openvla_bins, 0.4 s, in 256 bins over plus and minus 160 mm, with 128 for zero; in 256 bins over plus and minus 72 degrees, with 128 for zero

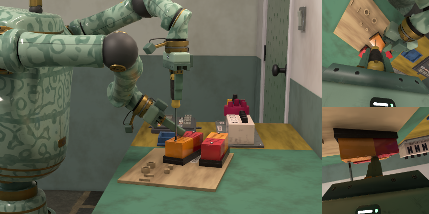R 59 74 1458, 83 55 10, -1 -18 98, 0. L 43 -35 1375, 0 98 18, -25 -17 95, 30. Base. Camera 414, 0 -98 -17

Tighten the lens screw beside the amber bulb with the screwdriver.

128 128 128 128 128 128 0 128 129 127 127 217 144 48 128 128 128
